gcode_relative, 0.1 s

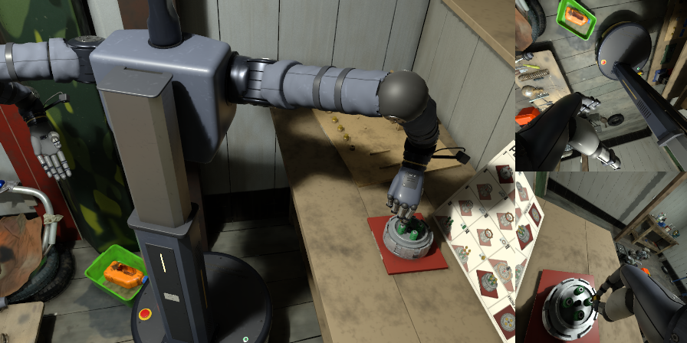R 30 -604 911, -1 0 -100, -99 15 1, 1, tips 15 35 124, 16 57 126, 7 45 62, -10 43 56, -22 42 51. L 11 376 912, -63 -77 -9, -1 -11 99, 96, tips 15 12 123, 21 -106 124, 4 -106 125, -13 -107 122, -28 -104 102. Base. Camera -802 -437 1798, 70 19 -69, 25 -97 -1

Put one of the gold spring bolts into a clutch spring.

T1 G91 G1 X0.2 Y-0.6 Z-2.1 A0.0 B0.0 C0.0 S0.1
